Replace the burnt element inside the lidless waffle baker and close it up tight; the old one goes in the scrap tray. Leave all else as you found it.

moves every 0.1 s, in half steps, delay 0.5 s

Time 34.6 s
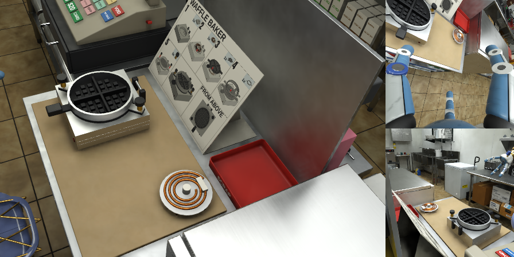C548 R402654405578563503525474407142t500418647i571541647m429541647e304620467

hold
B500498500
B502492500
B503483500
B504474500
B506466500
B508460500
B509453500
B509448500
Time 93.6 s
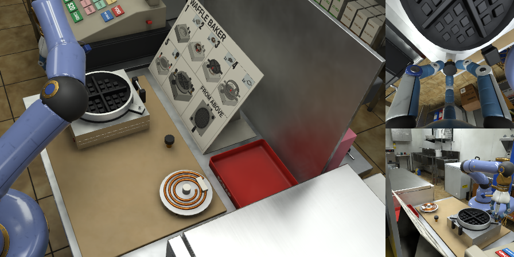C548 R421702474500600500434500425027t500479646i519511647m481510646e447650398

R499498498500616500500
R500498500500616500500
R500498500500614500500e477474495
R500500500500614500500
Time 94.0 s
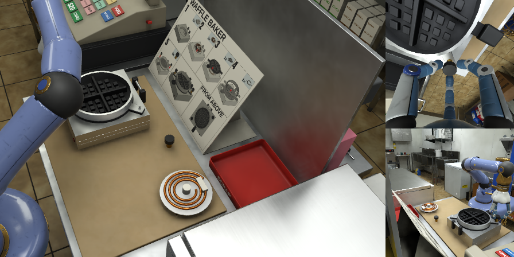C548 R421703474500600500403500475034t500475646i522513647m478512646e444646396

R500500500500614500500
R500498500502616499500e474478494
R502498499502616499500
R500500500500616500500
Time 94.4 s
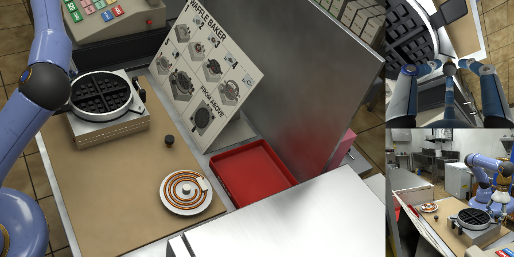C548 R421702474500600500418500558039t500473646i524514647m476513647e439639395

R500498500500614500500m500501500
R500498500500616500500e474482499
R500498500500616500500
R500500500500614500500
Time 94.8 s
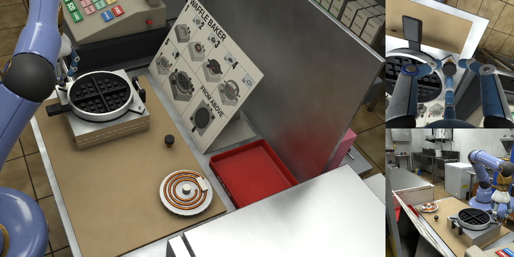C548 R421702474500600500491500600039t500473646i524514647m476513647e433634394

R499500498502614499500
R500498500502616499500e476490497
R500498500500616500500
R500500500500616500500
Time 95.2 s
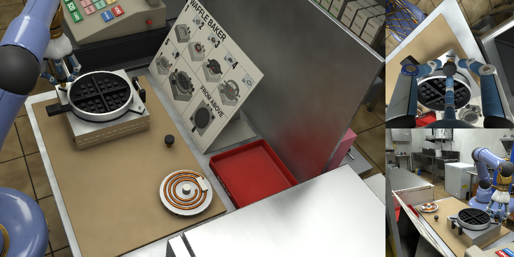C548 R421702474500600500571500571039t500473646i524514647m476514647e426630394

R499500498500614500500
R500500500499614498500
R500500500499606498500e484494502
R500498500500568500500
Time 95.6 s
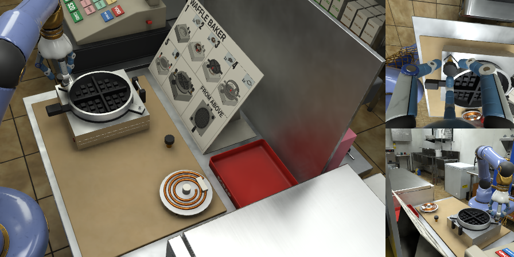C548 R421702474500600500600500492039t500473646i524514647m476514647e421627394

hold
hold
hold
Rt500505500i495497500m505497500
